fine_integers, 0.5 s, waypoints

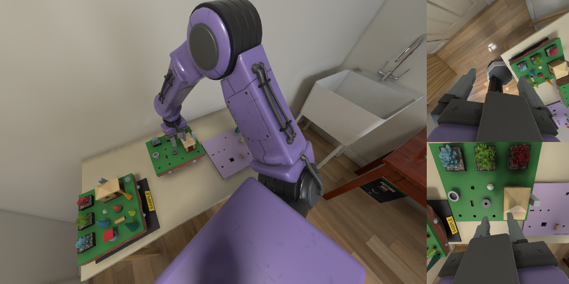R 506 -230 186, 1 0 -100, -11 -99 0, 40. L 400 390 341, 0 0 -100, 50 -87 0, 94. Base. Head -45 53. Camera 102 -52 718, 42 -43 -80, -71 -70 0
50602,-22969,18648,-31342,1775,-149,4017,40010,39048,34120,-30348,-8077,-6,9400,0,0,0,-7924,9243

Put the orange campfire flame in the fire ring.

42107,-36209,18209,-31436,1517,-38,4017,40023,38956,34153,-30339,-8074,-22,9400,0,1,-3,-7916,9243
